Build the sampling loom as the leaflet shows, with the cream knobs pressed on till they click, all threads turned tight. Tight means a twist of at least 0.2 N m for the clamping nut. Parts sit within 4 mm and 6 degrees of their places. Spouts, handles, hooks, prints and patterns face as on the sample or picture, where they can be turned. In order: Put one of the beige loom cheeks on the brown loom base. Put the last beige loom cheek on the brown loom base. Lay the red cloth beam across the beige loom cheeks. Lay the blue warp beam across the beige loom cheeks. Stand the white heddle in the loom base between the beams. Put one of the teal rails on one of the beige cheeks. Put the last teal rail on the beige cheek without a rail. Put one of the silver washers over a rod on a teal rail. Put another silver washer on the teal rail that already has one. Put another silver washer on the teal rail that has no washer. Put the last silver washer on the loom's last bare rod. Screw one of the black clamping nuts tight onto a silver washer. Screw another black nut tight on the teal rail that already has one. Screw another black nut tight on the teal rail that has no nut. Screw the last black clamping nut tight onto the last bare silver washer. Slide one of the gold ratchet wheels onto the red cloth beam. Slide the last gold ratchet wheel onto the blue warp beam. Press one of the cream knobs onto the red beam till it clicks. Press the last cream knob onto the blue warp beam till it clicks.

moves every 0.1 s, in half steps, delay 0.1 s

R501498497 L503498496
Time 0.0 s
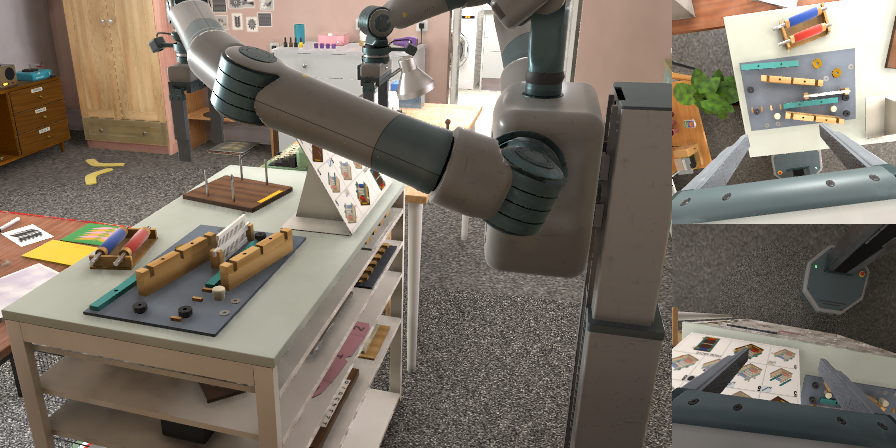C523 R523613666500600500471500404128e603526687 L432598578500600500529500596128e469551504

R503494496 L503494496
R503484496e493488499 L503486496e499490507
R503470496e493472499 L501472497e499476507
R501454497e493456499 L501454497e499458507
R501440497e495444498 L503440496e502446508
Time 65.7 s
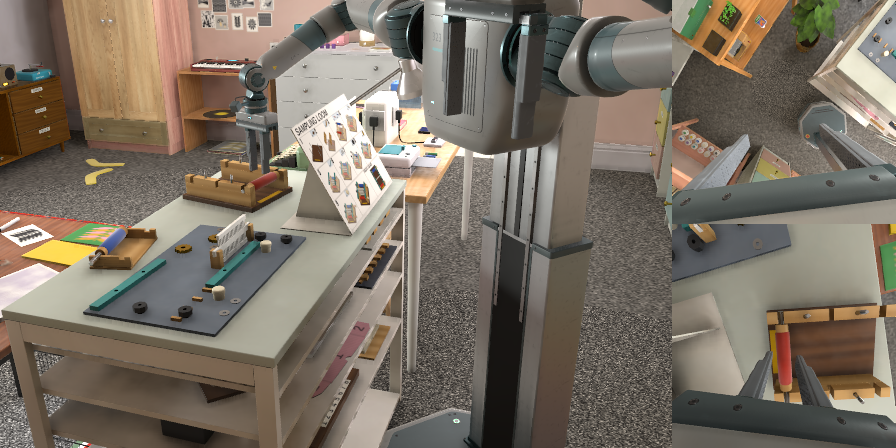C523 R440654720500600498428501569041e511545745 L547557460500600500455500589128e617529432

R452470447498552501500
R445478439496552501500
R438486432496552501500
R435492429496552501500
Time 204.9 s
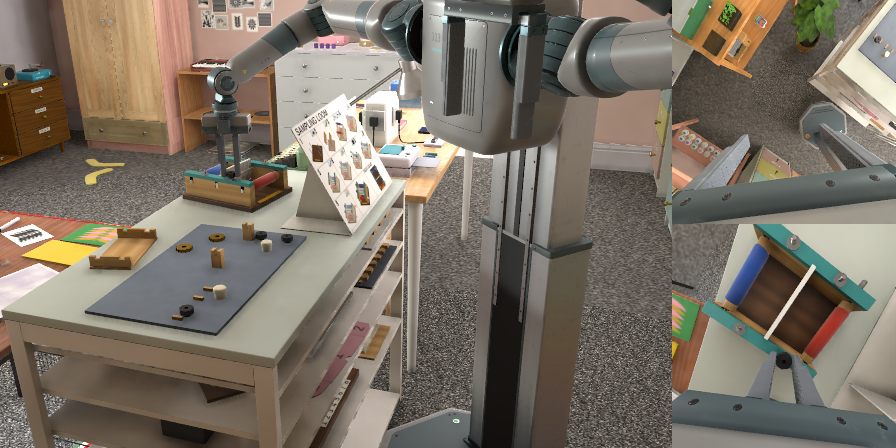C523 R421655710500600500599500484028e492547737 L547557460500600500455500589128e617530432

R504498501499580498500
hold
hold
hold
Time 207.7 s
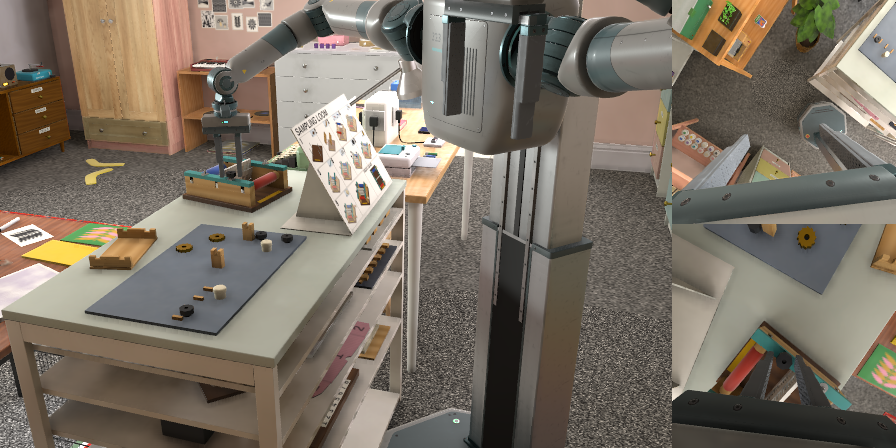C523 R421655710501600499401501487039e492547737 L547557460500600500455500589128e617530432

R502498499499340503500
R503498501499340503500
R503498501499340503500
R503496501499346503500
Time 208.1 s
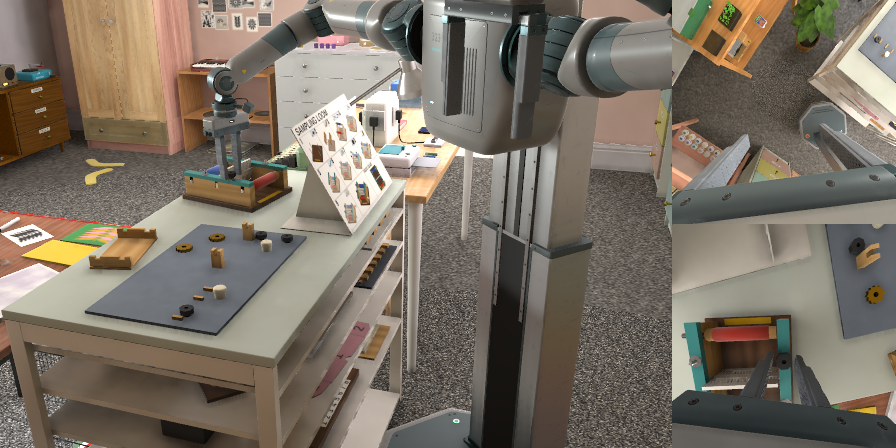C523 R421655710501600499444499417039e492547737 L547557460500600500455500589128e617530432

R502498499500380500500
R502498499500428500461
R502498499500506500500
R502498499502574499500
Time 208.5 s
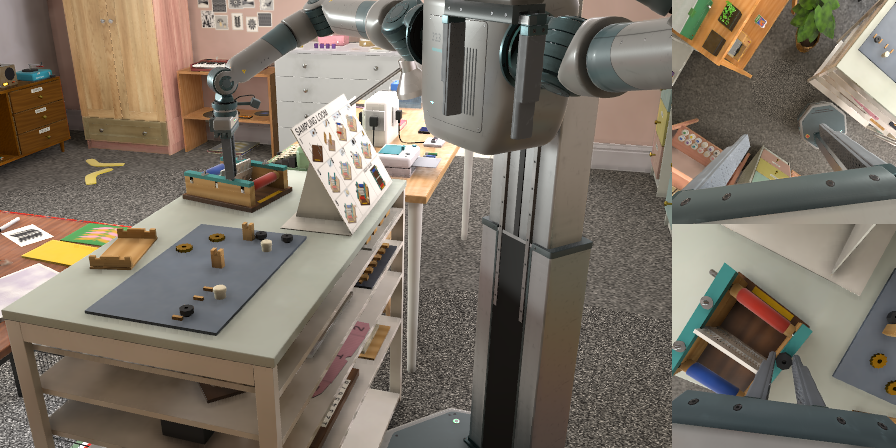C523 R421655710501600499500499400028e491547737 L547557460500600500455500589128e617530432

R502498499502624499500
R503498501502648499500
R503498501502656499500
R503498501501658497500
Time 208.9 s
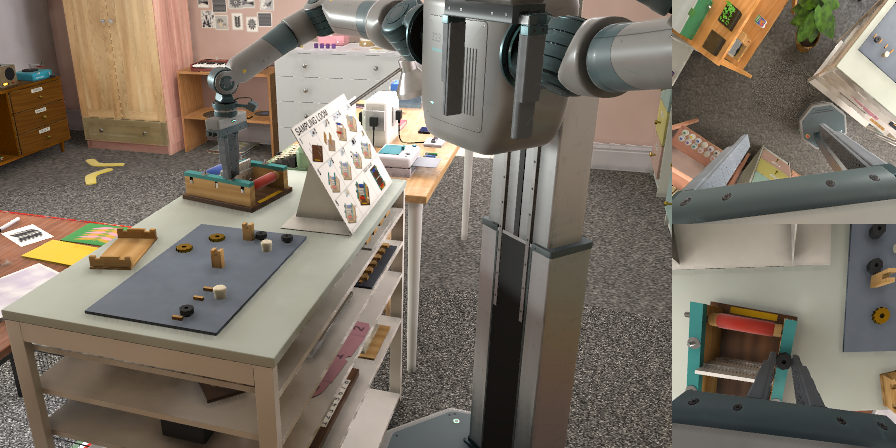C523 R421655710500600499444499417028e492547737 L547557460500600500455500589128e617530432

R503498501501660497500
R503498501503660497500e497510499
R504498501501660496500 Le498498501
R504498501501660496500
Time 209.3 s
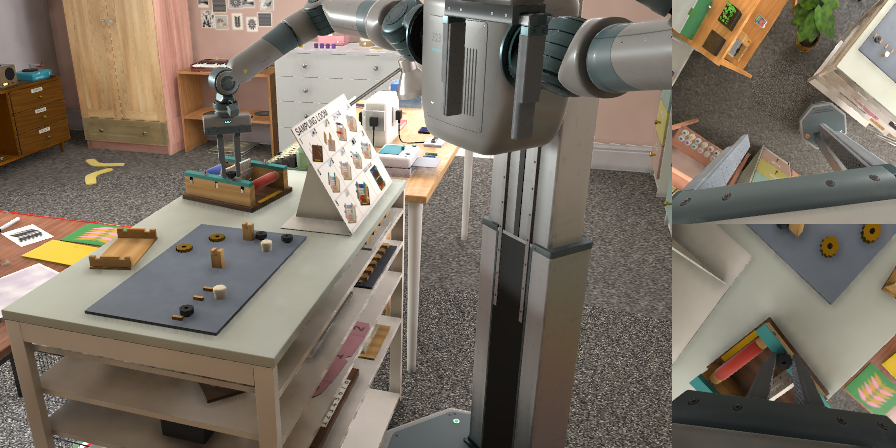C523 R421655710499600499401499485028e492546737 L547557460500600500455500589128e617530432

R504498501501660496500
R504498501501660496500
R504498501500660494500
R504498501498660494500e497514499 Le497500499
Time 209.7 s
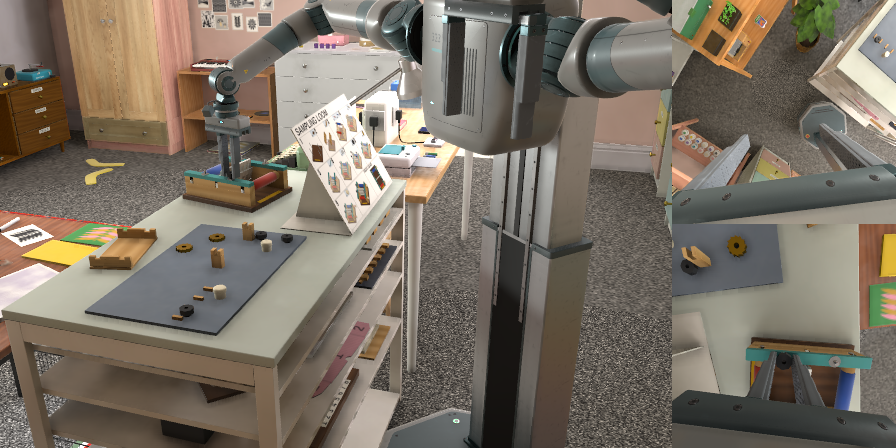C523 R421655710499600500423499564028e492546737 L547557460500600500455500589128e617529432

R504498501498662494500
R504498501498664494500
R504498501497668497500
R504498499497664497500
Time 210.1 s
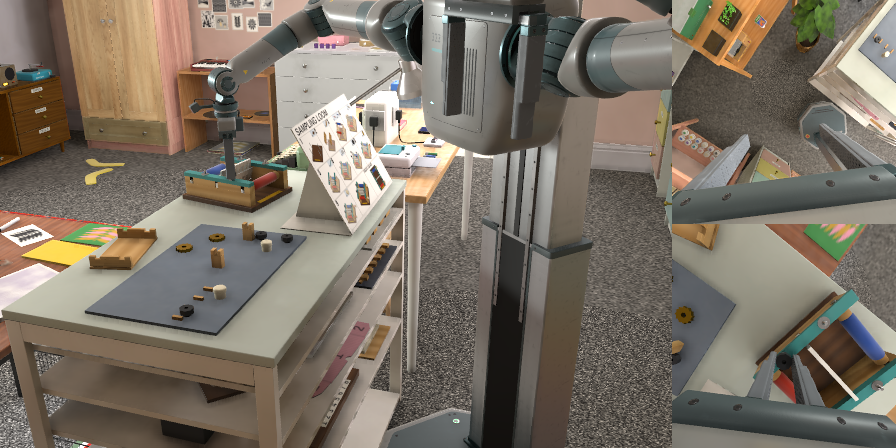C523 R421655710500600500495500600028e492547737 L547557460500600500455500589128e617530432

R504498499497662497500
R504498499497660499500
R504498499497660499500
R504498499497660499500
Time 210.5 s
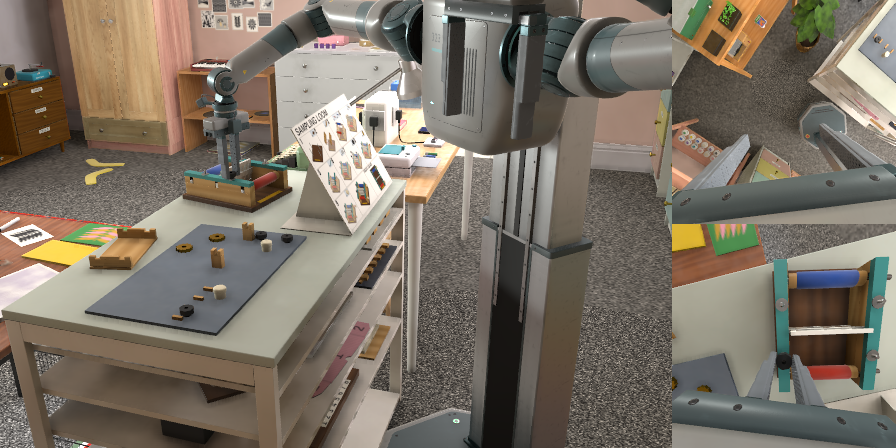C523 R421655710500600500572500570028e492548737 L547557460500600500455500589128e617530432

R504498499497660499500
R504498499497660499500
R504498499499660498500
R504498499499654498500
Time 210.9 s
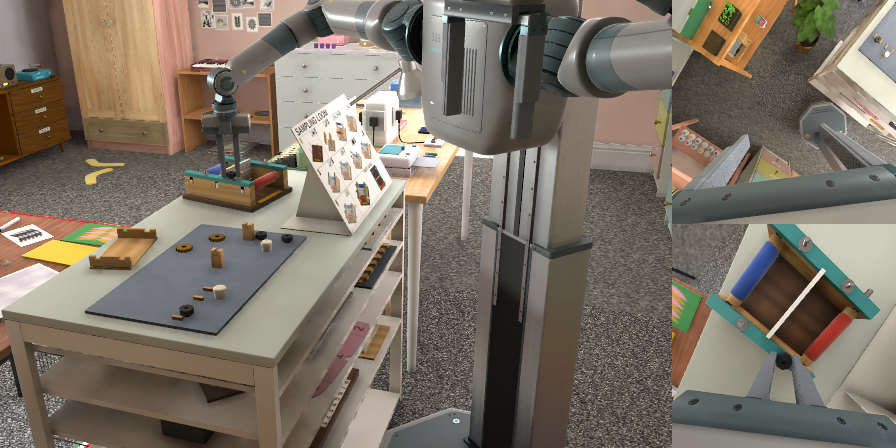C523 R421655710501600500600499493028e492547737 L547557460500600500455500589128e617530432

R504498499500620500500
R504498499500578500500
R504498499500540500500
hold
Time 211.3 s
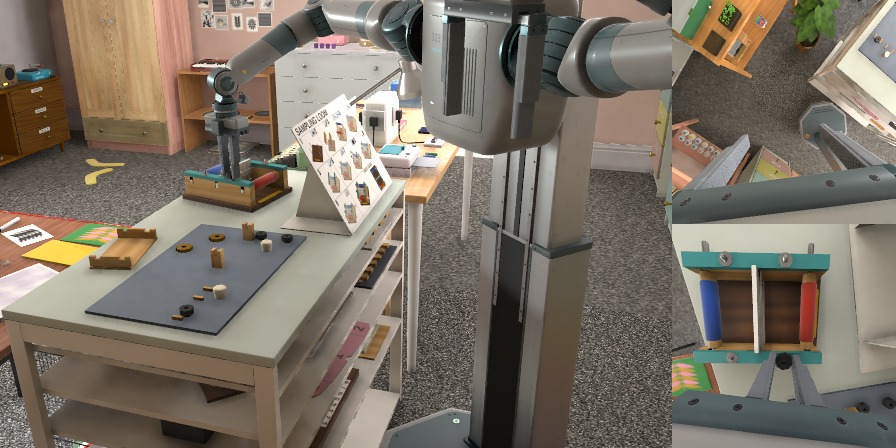C523 R421655710501600500578499437028e492547737 L547557460500600500455500589128e617530432

hold
hold
hold
hold
R502498499498452501511
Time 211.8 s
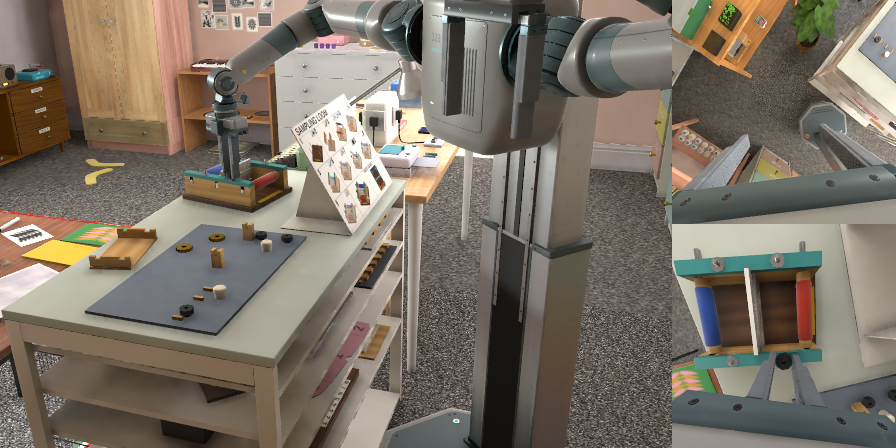C523 R421655710501600500575499433028e492547737 L547557460500600500455500589128e617530432

R502498499498406501500
R502498499498366501500
R502496499498350501500
R502498499498344501500
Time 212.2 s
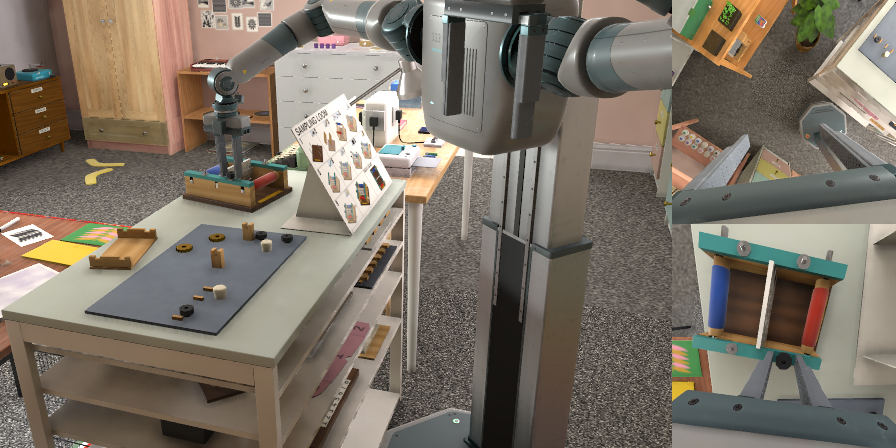C523 R421655710501600499593499463039e492547737 L547557460500600500455500589128e617530432

R502498499498342501500
R502498499499340503500
R502496499499340503500
R503496501499340503500
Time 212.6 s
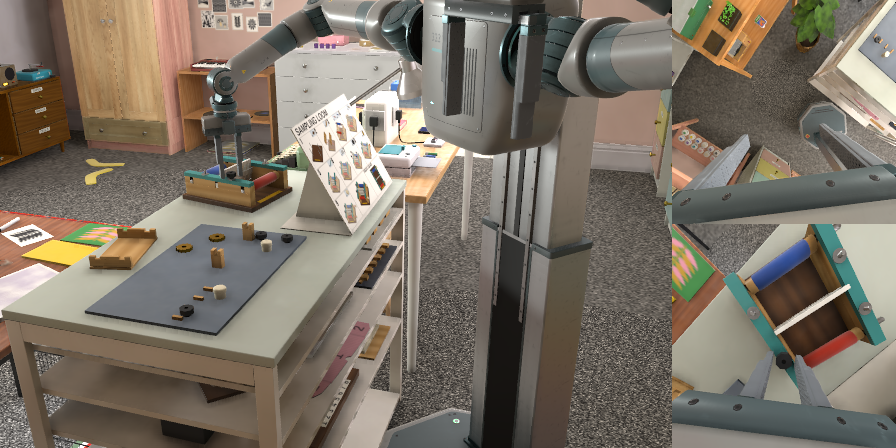C523 R421655710501600499590499543039e491547737 L547557460500600500455500589128e617530432

R503498501499340503500
R503498501499340503500
R502498499499340503500e501508502 Le497500499
R502498499498340501500
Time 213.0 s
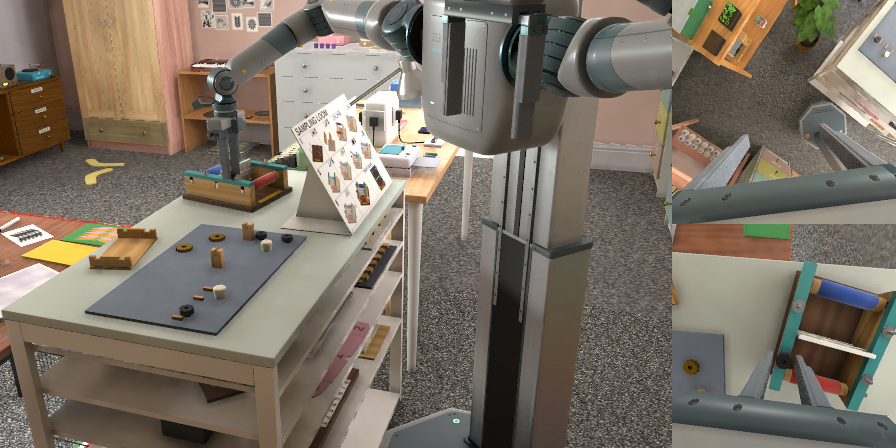C523 R421655710501600499528501596039e491547737 L547557460500600500455500589128e617530432

R502498499498338501500
R502498499498334501500
R502498499499338503500
R502498499499340503500
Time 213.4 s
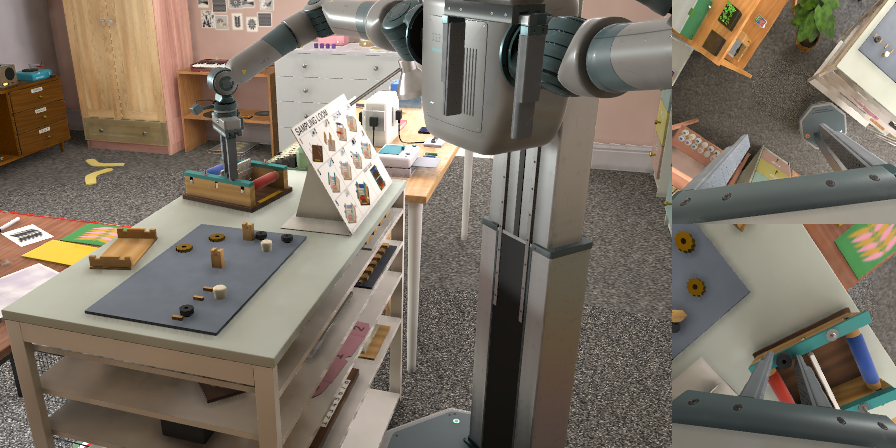C523 R421655710501600499448501585039e492548737 L547557460500600500455500589128e617530432

R502498499499340503500
R503498501498340501500
R503498501498340501500
R503498501498340501500
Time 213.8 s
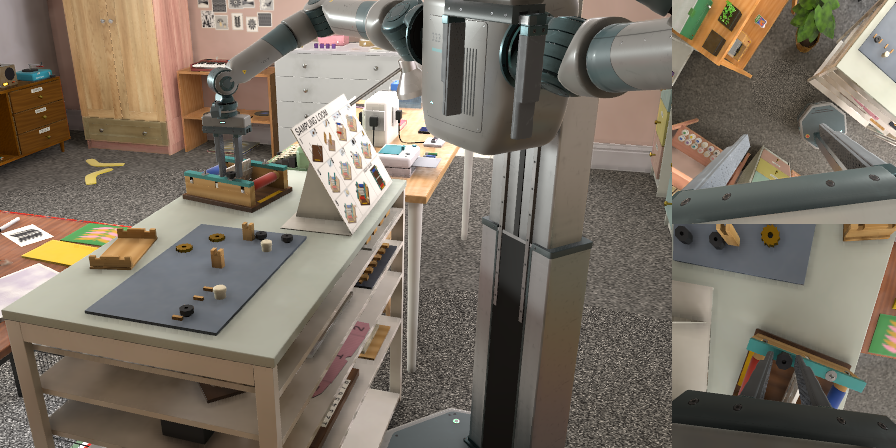C523 R421655710501600499402501518039e492547737 L547557460500600500455500589128e617530432

R502498499499340503500
R502496499499340503500
R504496499499340503500
R504498499501340502500
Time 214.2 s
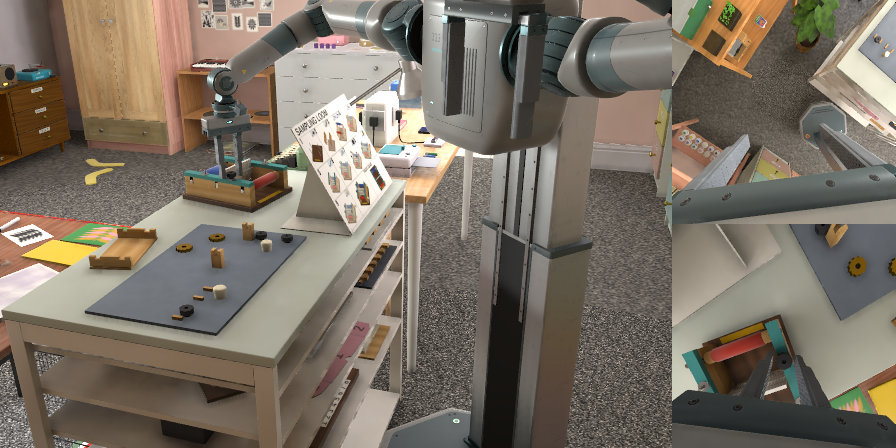C523 R421655710501600499421500439039e492547737 L547557460500600500455500589128e617530432

R504498499500346500500
R502498499500380500500
R502498499500428500461
R503498501500506500500
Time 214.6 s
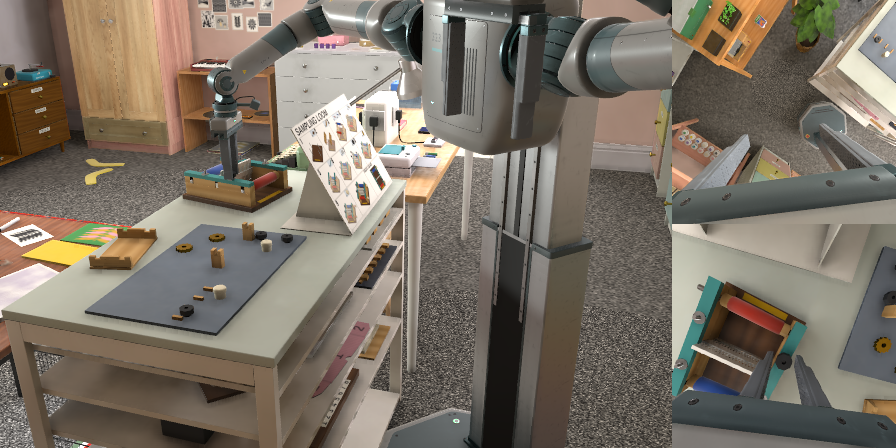C523 R422655710501600499488499401039e491547737 L547557460500600500455500589128e617530432

R503498501500574500500
R502498499500624500500
R502498499502648499500
R503498501502656499500
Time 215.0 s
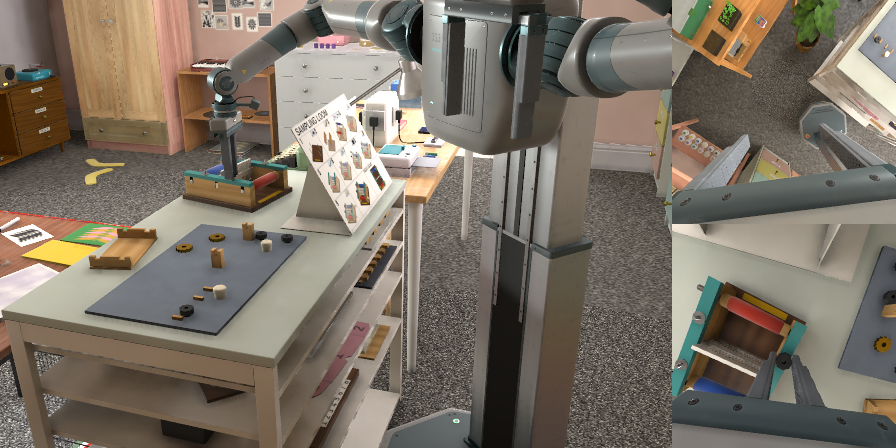C523 R421655710501600499471499404028e491547737 L547557460500600500455500589128e617530432

R503498501502660499500
R503498501501660497500
R503498501501660497500
R503498501501660497500e500510500 Le497500499
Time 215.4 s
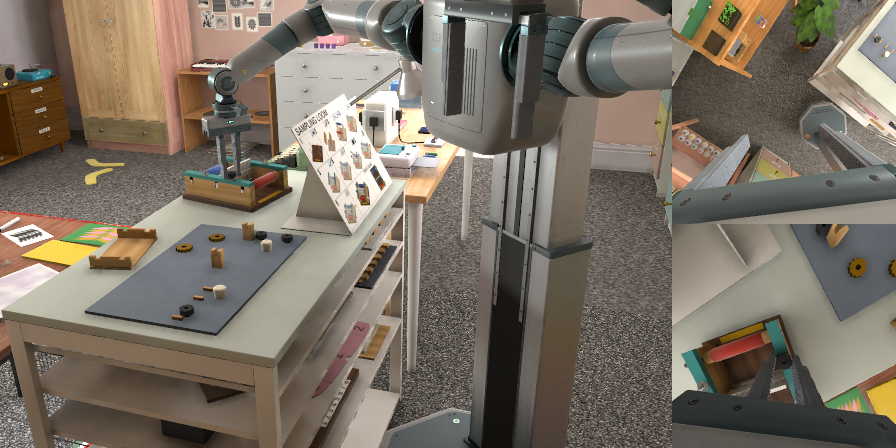C523 R421655710500600499410499456028e492547737 L547557460500600500455500589128e617530432

R503498501501660497500
R503498501501662496500
R503498501501664496500
R504498501501662496500
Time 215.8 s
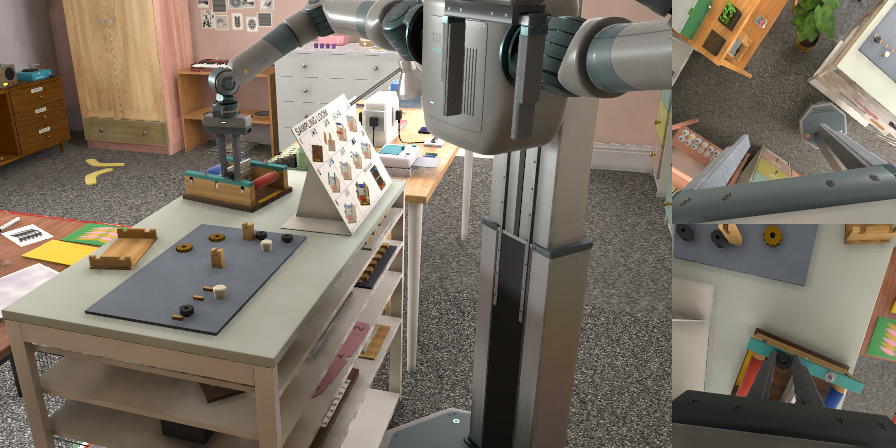C523 R421655710499600499407500536028e492547737 L547557460500600500455500589128e617530432

R504498501501660496500
R504498501499660496500
R504498501498660494500
R504498501498660494500
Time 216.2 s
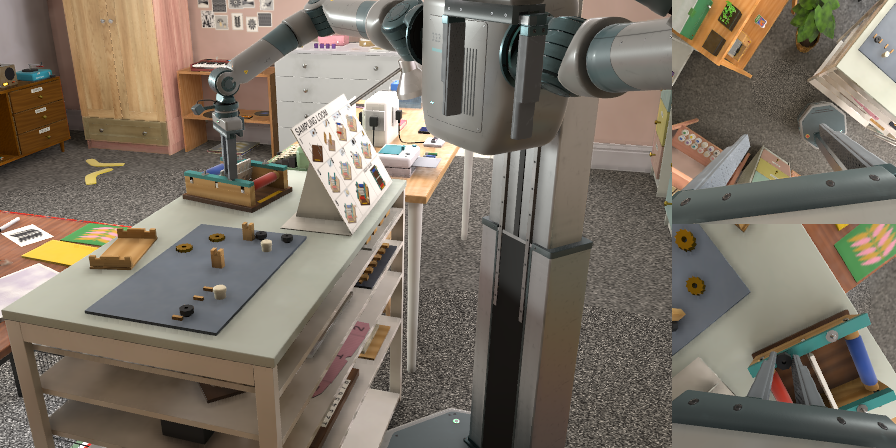C523 R421655710499600500465500594028e492547737 L547557460500600500455500589128e617530432

R504498501499660496500
R504498501497660497500
R504498499497662497500
R504498499497662499500
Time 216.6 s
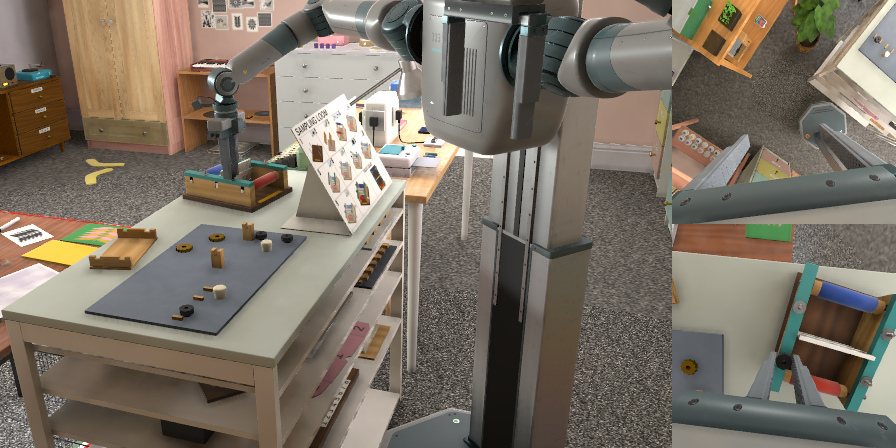C523 R421655710500600500546500589028e492547737 L547557460500600500455500589128e617530432

R504498499497660499500
R504498499497660499500
R504498499499660498500
R504498499499660498500
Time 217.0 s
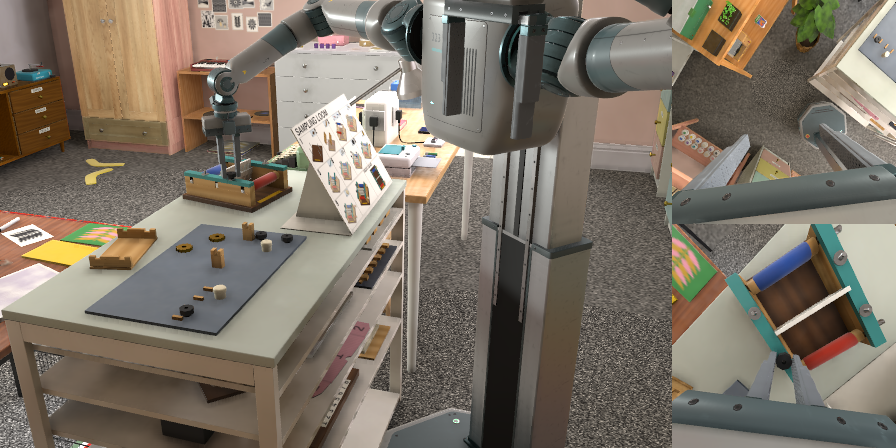C523 R421655710500600500597500525028e491547737 L547557460500600500455500589128e617530432

R504498499499654498500
R504498499499620498500
R502498499499578498500
R502498499499540498500
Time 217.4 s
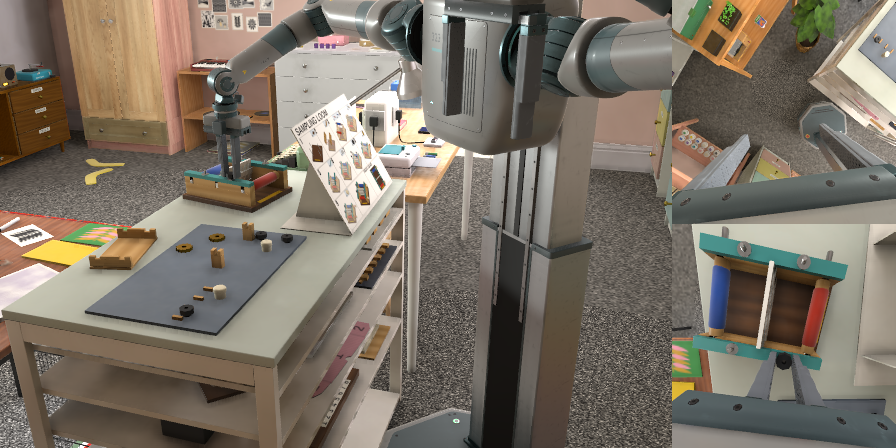C523 R421655710500600500585500448028e491547737 L547557460500600500455500589128e617530432

hold
hold
hold
hold
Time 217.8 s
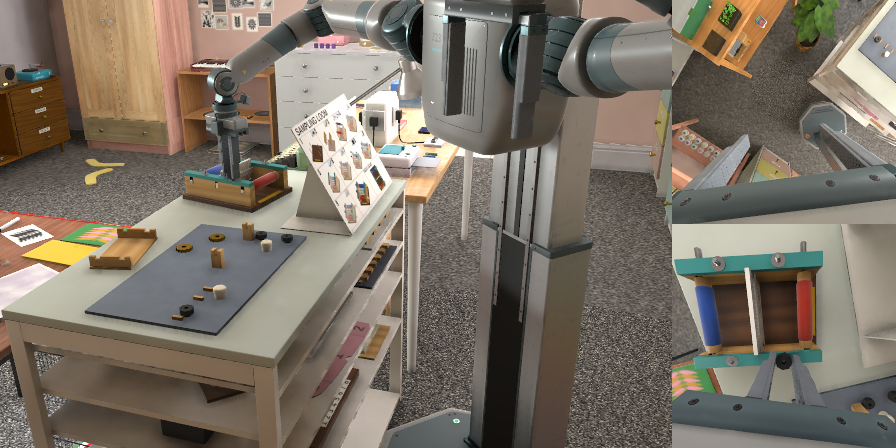C523 R421655710500600500575499434028e491547737 L547557460500600500455500589128e617530432

hold
R502498499498454501510
R502498499498408501500
R504498501498366501500
R504498501498350501500
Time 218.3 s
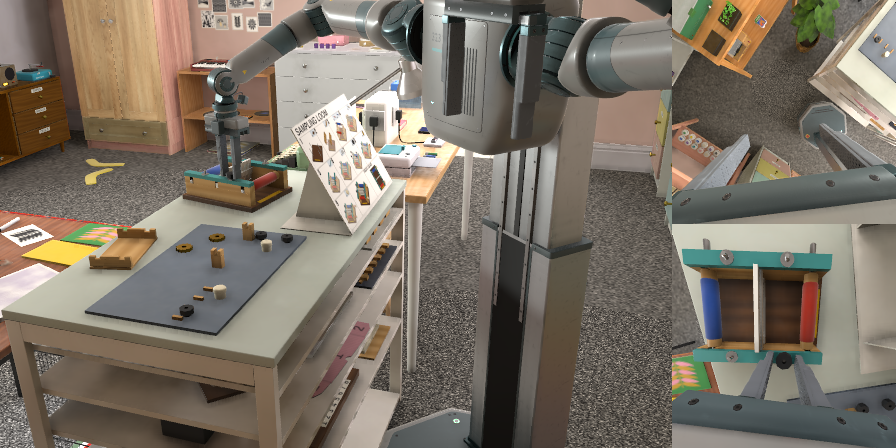C523 R421655710500600499585499447038e491547737 L547557460500600500455500589128e617530432

R504498501498344501500e500508500 Le497500499
R502496499498342501500
R502496499498340501500
R502498499499338503500
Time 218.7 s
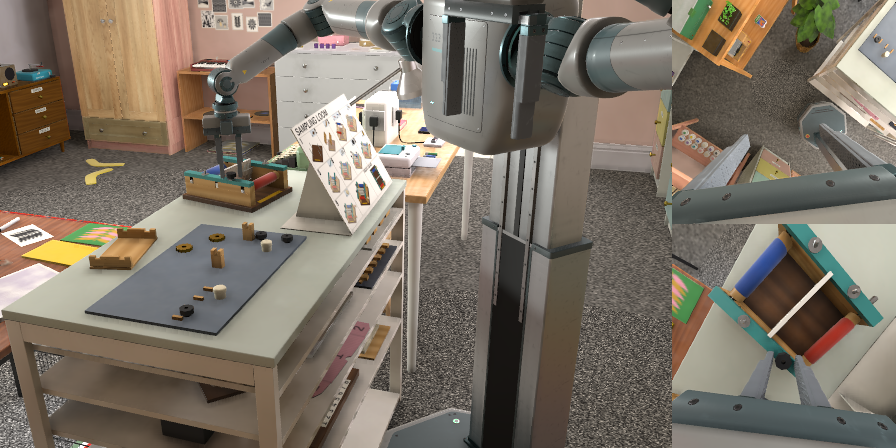C523 R422655710501600499597499522038e492547737 L547557460500600500455500589128e617530432

R502498499499338503500
R502498499499338503500
R502498499499340503500
R503498501499340503500
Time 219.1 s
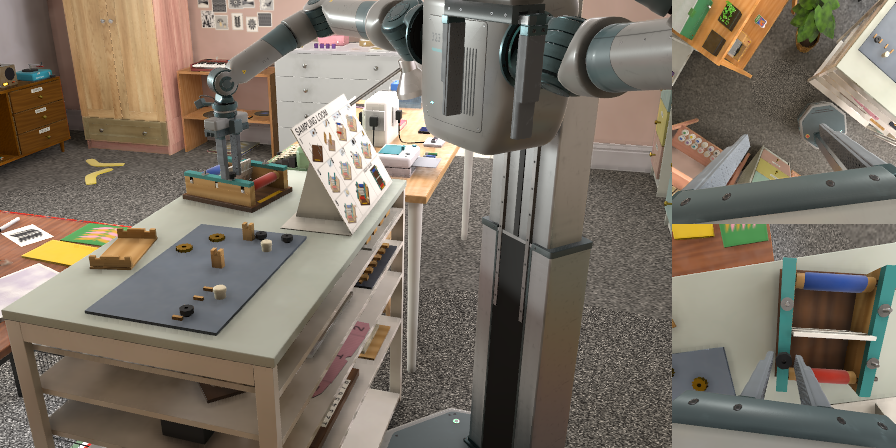C523 R421655710501600499548501588038e492548737 L547557460500600500455500589128e617530432

R502498499499340503500
R502498499499340503500
R502498499498340501500
R503498501500340500500
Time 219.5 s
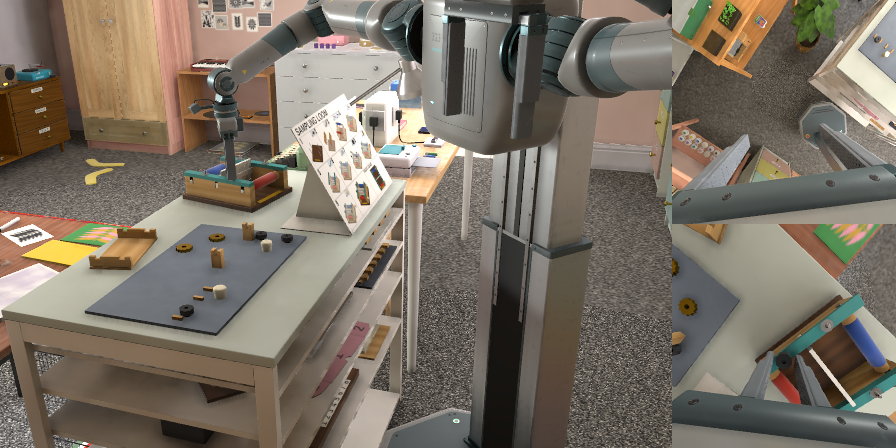C523 R421655710501600499466501594038e492547737 L547557460500600500455500589128e617530432

R503498501500340500500
R502498499499340503500
R502498499498340501500
R502498499498340501500
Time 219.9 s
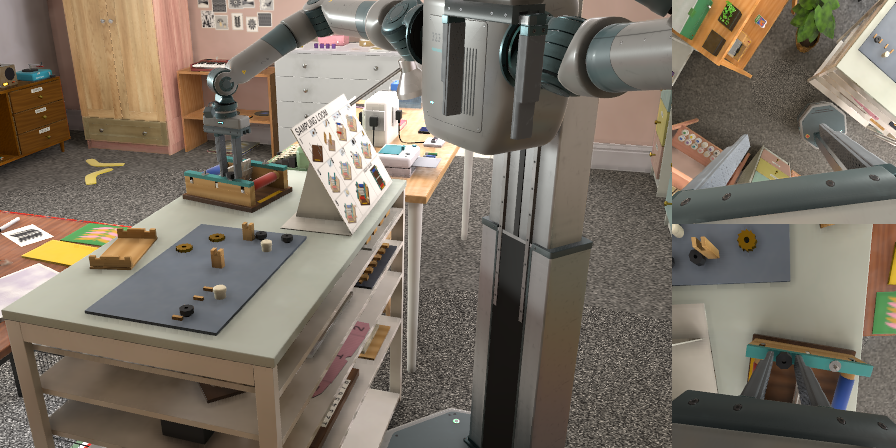C523 R421655710501600499407501538038e491547737 L547557460500600500455500589128e617530432

R504498499498340501500
R502498499498340501500
R502496499499340503500
R502496499499340503500
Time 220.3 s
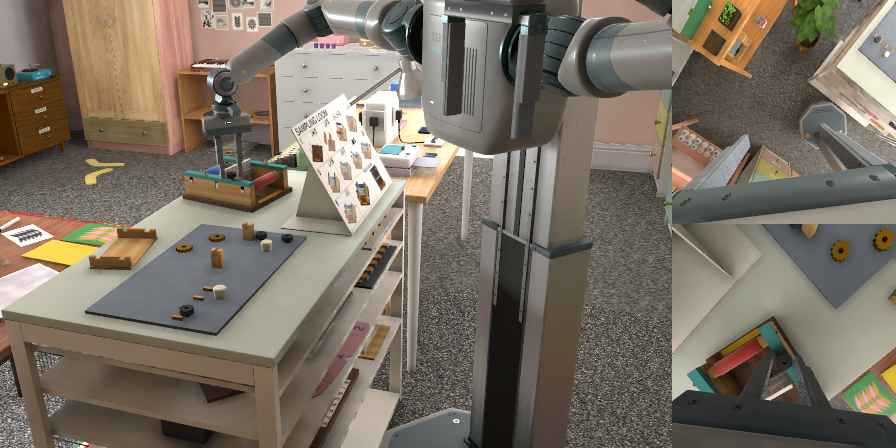C523 R421655710501600499410501457038e491547737 L547557460500600500455500589128e617530432

R503498501499340503500e503506501 Le497500499
R504498501498346501500
R503498501500380500500
R502498499500426500462
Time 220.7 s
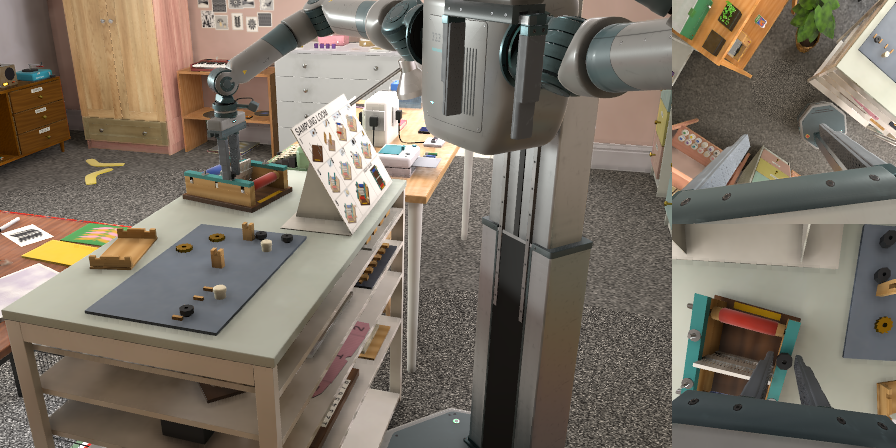C523 R421655710501600499471499404038e492547737 L547557460500600500455500589128e617530432

R502498499500500500500
R502498499500562500500
R502498499502608499500
R502498499502628499500
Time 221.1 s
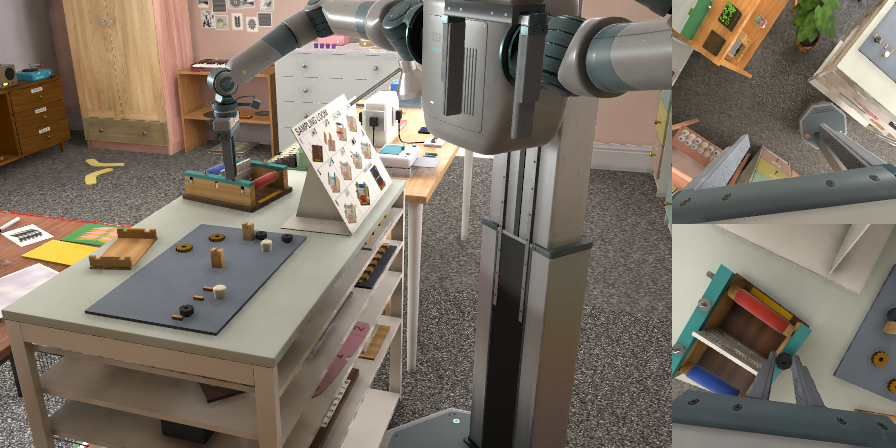C523 R421655710501600499490499401028e492548737 L547557460500600500455500589128e617530432

R502498499502636499500
R503498501501638497500
R503498501501640497500
R502498499500488500500
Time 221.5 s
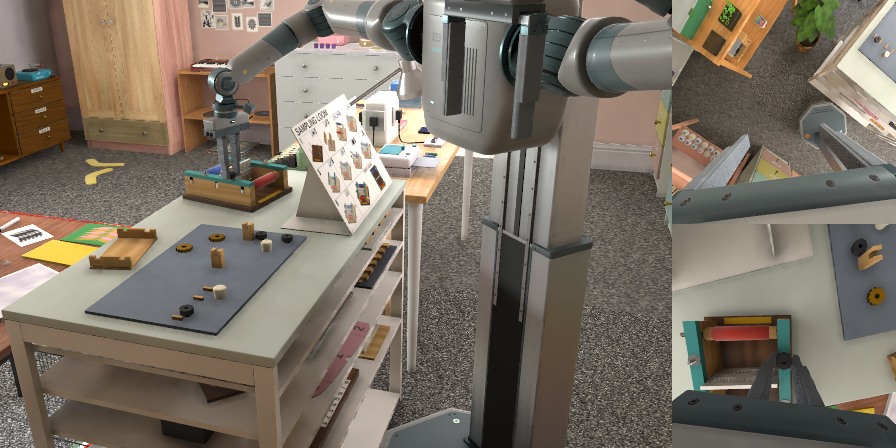C523 R421655710500600499430499429028e492547737 L547557460500600500455500589128e617530432

hold
hold
hold
hold
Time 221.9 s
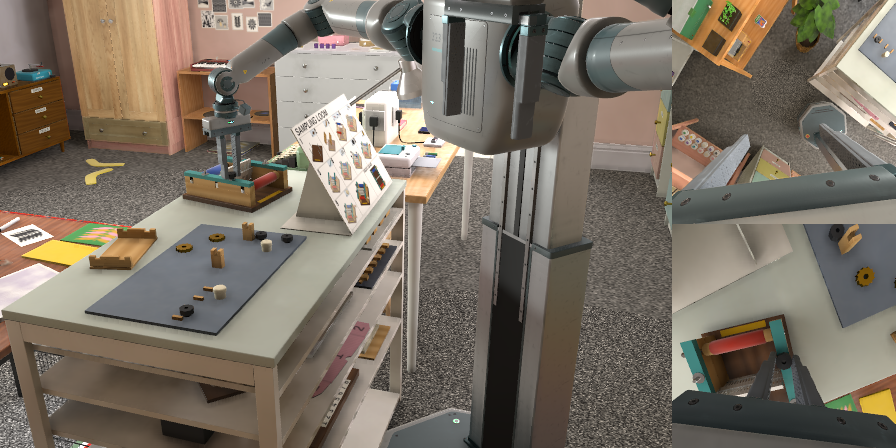C523 R421655710500600499426499432028e492547737 L547557460500600500455500589128e617530432

R502498499500508500500
R502498499500526500500
R502498499500530500500
hold
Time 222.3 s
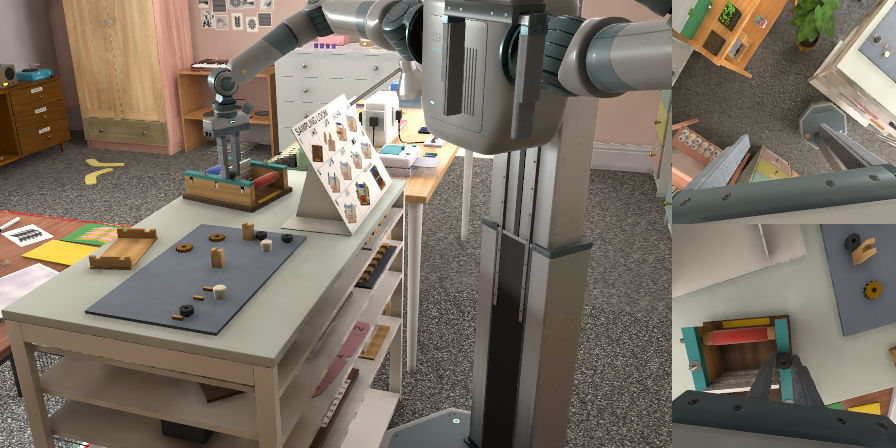C523 R421655710500600499430499428028e492547737 L547557460500600500455500589128e617530432

hold
hold
hold
hold
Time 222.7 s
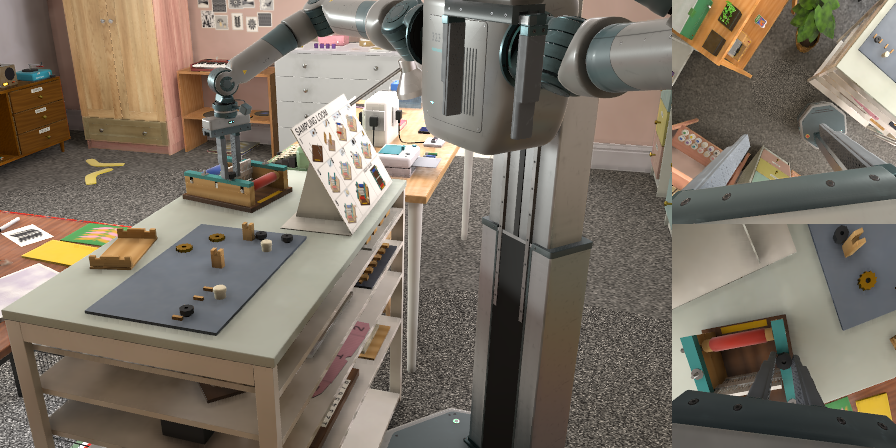C523 R421655709500600499424499434028e492547737 L547557460500600500455500589128e617530432

R503498501500516500500
R503498501500526500500
R503498501500526500500
hold
